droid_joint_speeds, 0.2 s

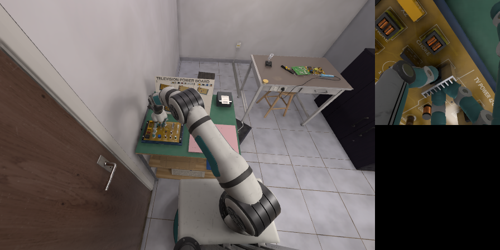R joints -33 65 67 1 48 128, 618 368 55, 0 2 -100, -10 -99 -2, 9, tips 0 -12 146, 89 -29 145, 6 11 145, -6 11 145, -100 -33 140. Torso joints 761. Base. Camera 13 186 897, 58 -1 -82, -2 -100 0

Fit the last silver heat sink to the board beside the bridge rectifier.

[0.01, -0.04, 0.02, 0.00, 0.02, -0.01, 0.94, 0.000, 0.000, 0.000, 0.000, 0.000, 0.000, 0.000, 0.000, 0.000, 0.000, 0.000, 0.000, 0.000, 0.000, 0.000, 0.000, 0.000, 0.000, 0.00]
